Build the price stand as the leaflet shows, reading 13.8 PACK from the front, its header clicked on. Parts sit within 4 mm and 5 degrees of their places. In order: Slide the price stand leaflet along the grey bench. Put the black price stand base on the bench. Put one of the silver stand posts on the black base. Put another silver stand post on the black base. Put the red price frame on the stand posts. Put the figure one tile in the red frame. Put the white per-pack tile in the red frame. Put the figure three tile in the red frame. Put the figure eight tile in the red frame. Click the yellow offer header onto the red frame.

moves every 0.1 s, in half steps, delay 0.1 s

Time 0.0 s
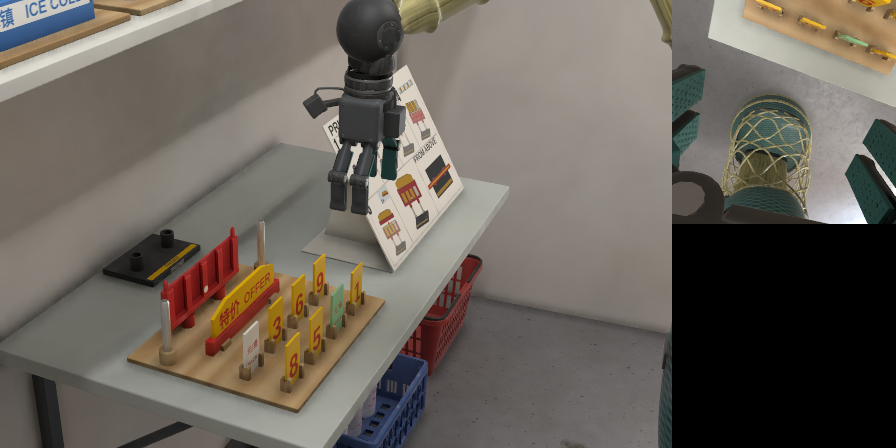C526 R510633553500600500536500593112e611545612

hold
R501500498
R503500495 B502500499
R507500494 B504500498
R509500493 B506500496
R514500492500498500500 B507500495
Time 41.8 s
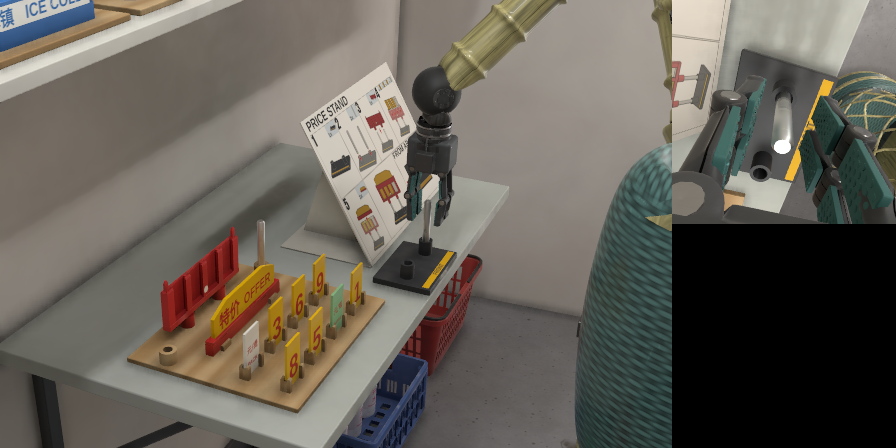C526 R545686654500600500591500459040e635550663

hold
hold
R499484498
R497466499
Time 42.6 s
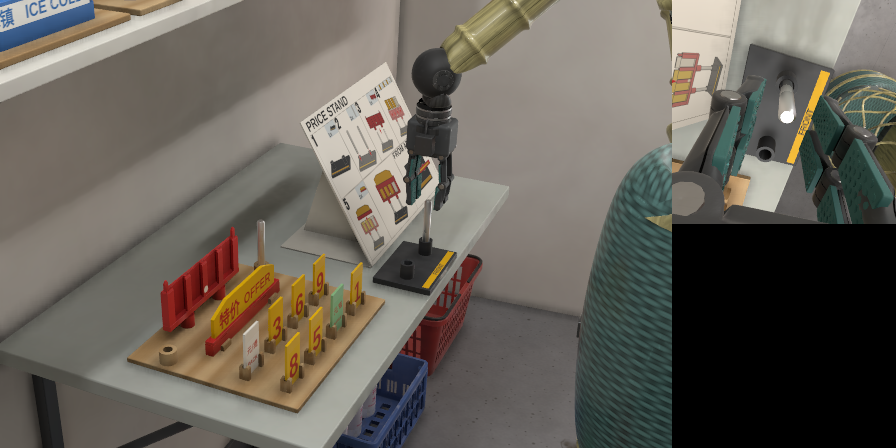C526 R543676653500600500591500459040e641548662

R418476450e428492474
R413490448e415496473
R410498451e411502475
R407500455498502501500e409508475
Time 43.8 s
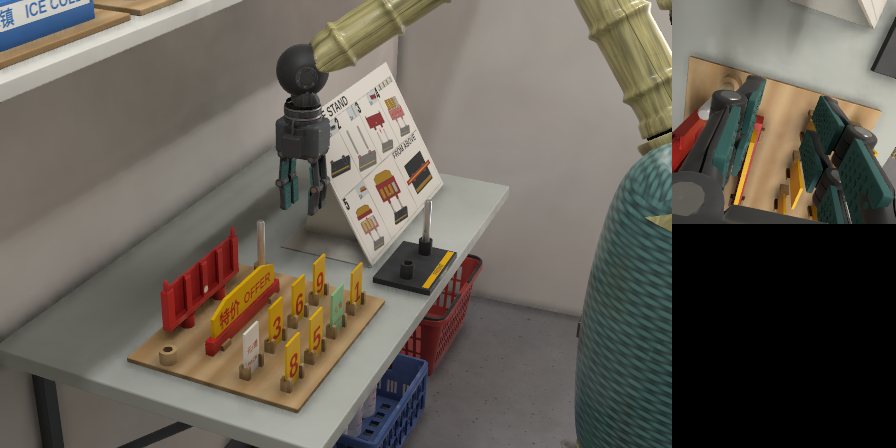C526 R484672632501600500591499458040e588556647

R431510501e449532491
R455508502e467520494
R481504501
hold
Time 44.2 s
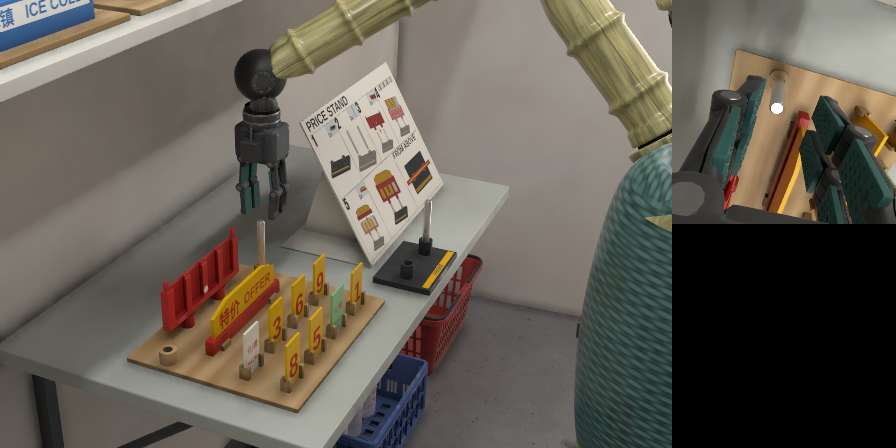C526 R469674632501600500591499458040e576563645

hold
hold
R498512501
R498528501
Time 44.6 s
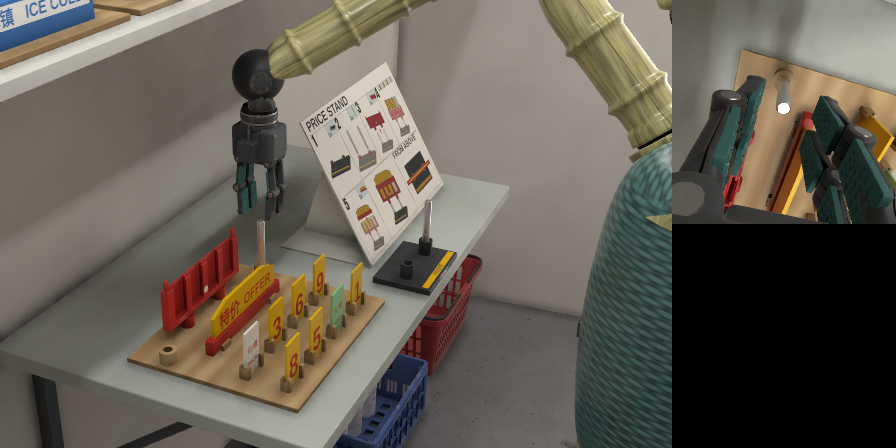C526 R468674632500600500591500458040e576563644

R498546501
R500554500e481520506
R500546500e483518507
R500534500e489514505
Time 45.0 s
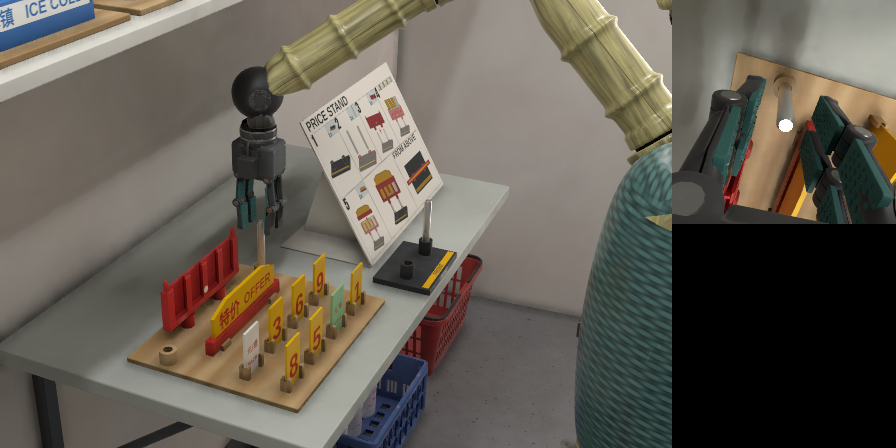C526 R468683632500600500591500458040e572566645

R500516500
hold
hold
R499500498500502500460
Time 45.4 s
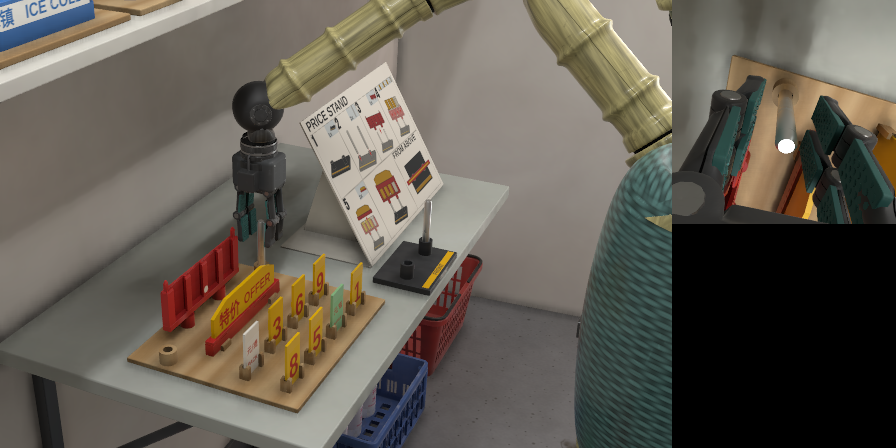C526 R468688632500600500591500458040e571568645

hold
R500500500500500500500
hold
hold
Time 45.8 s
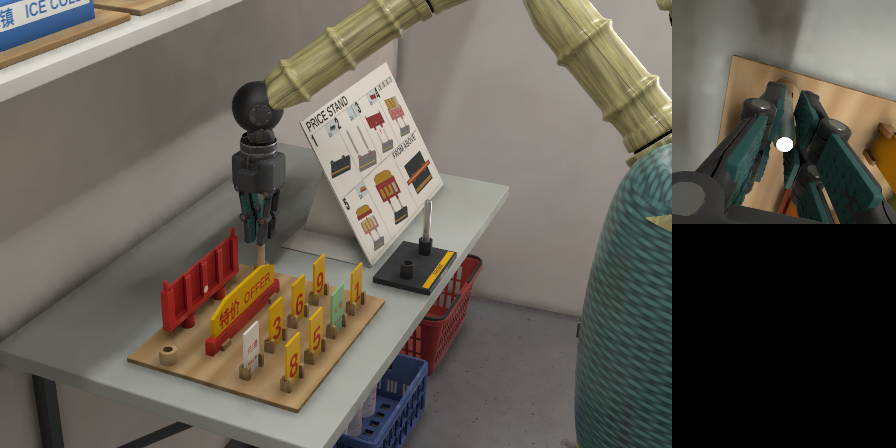C526 R468688632500600500590500457009e571568645

hold
hold
hold
R499488498
R499476498
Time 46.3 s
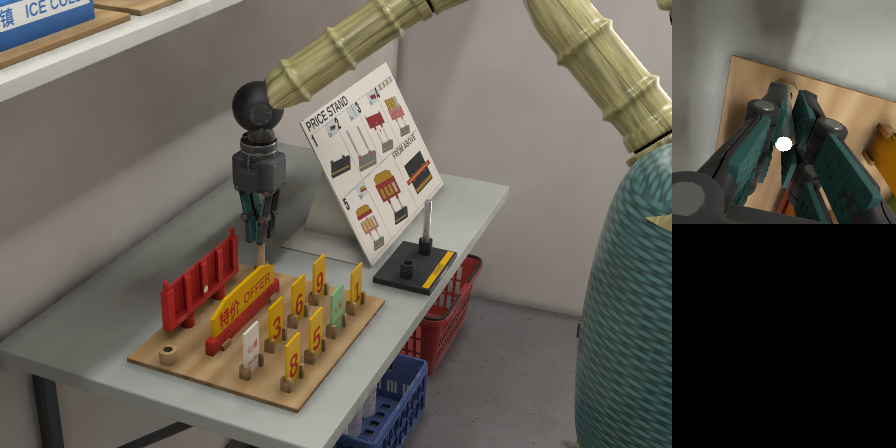C526 R468688632500600500591500458008e571568645

R502460499
R502452499
R502458499e515488500
R499472498e510494504
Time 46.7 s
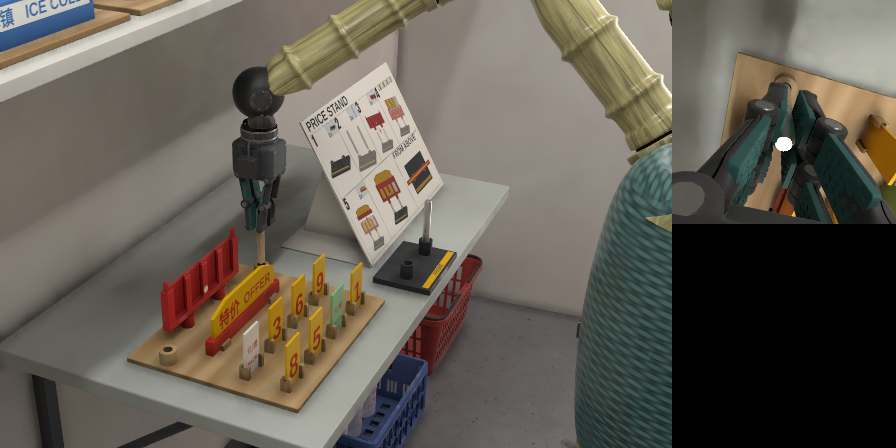C526 R468680632500600500591500458008e573565644

R500486500
hold
hold
hold
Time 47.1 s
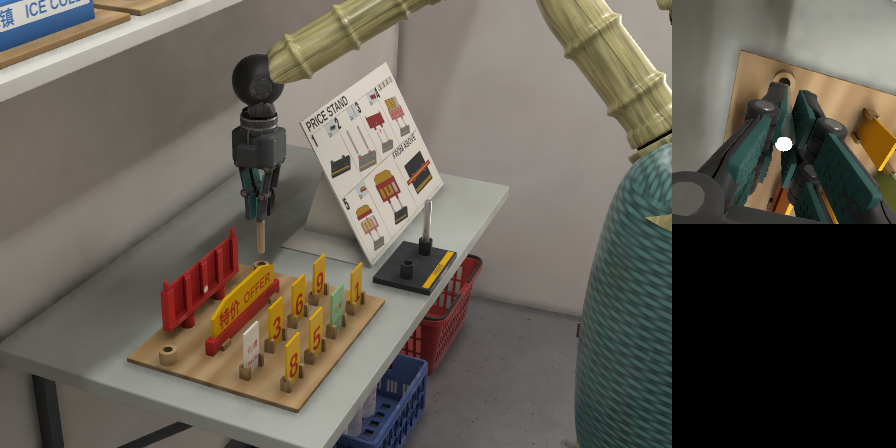C526 R468676632500600500591500458008e575564645

R515500500
R536498498
R566496498
R590496497e566462513
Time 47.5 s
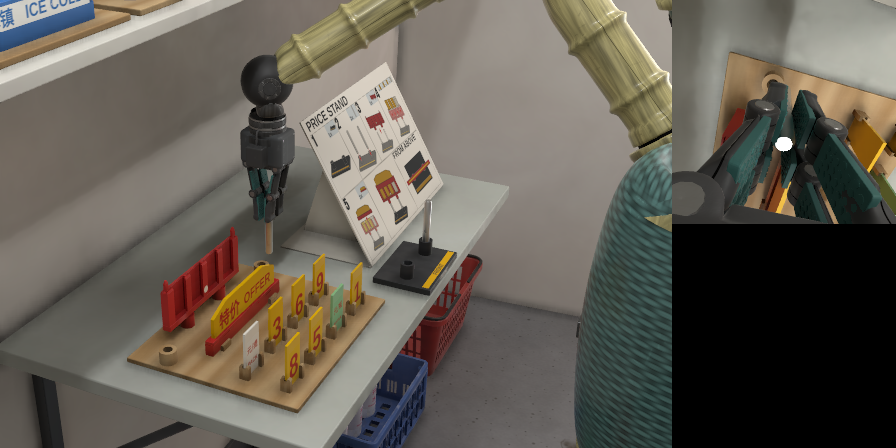C526 R473676632500600500591500457008e578562645

R602498496e577460517
R608498498e580462514
R610496497499498498500e583462511
R611492495e585466510
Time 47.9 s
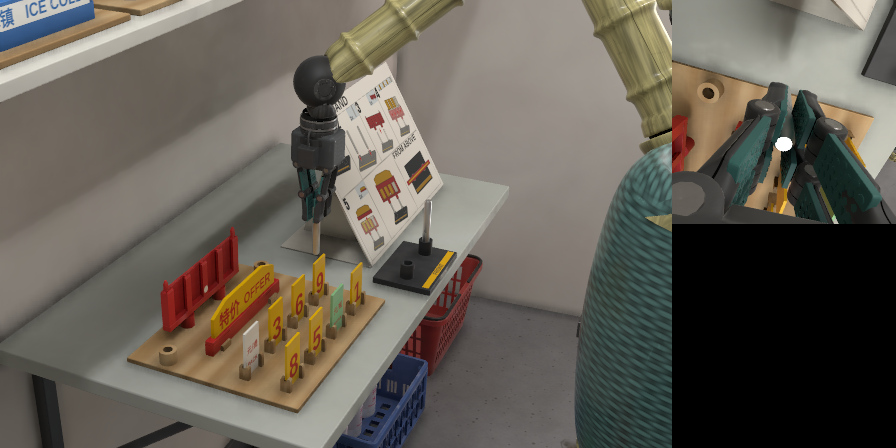C526 R496676632499600500591501458008e594553648

R610492497e586468507
R610496497e586472507
R604502495e580478505
R596506496e572482502
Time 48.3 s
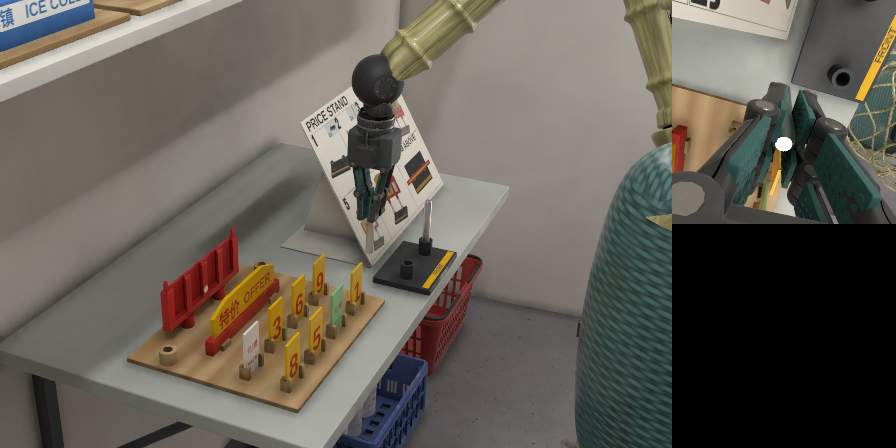C526 R520675631499600500591501458008e613546650

R573506497e555488503
R547504498e533492501
R521502498e513496501
Re503500501
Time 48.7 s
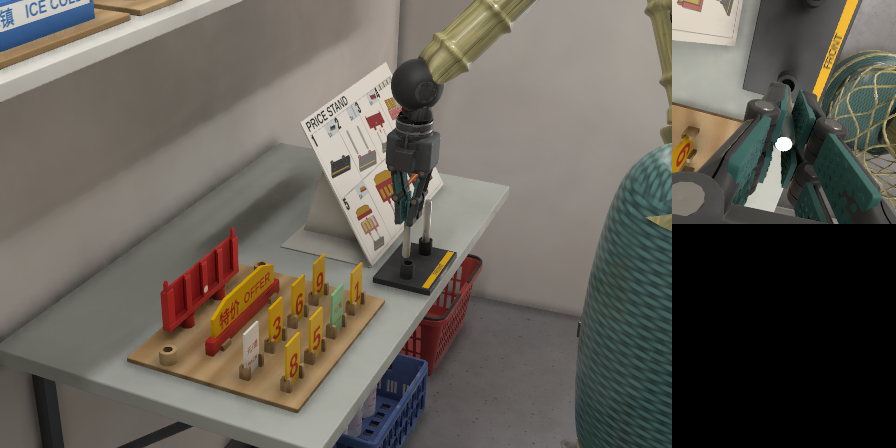C526 R534676631500600500591500458008e625543650

R500500500
hold
R500500500
R500504500
R500508500
